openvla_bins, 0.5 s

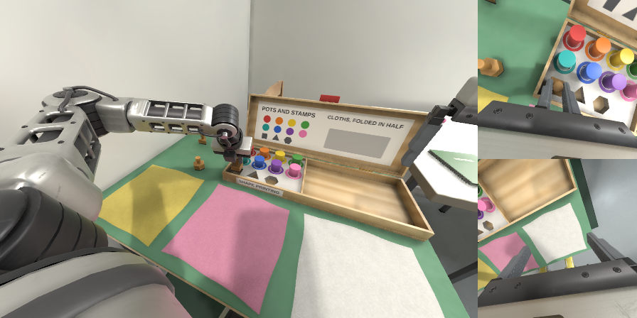R 332 19 237, 0 81 59, 81 35 -48, 110. L -8 1 551, 11 42 90, 98 13 -18, 19. Base. Head 36 36. Camera 404, 0 -81 -59

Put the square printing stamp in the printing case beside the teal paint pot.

128 128 128 128 128 128 255 128 135 133 128 129 128 30 128 128 128 128 128
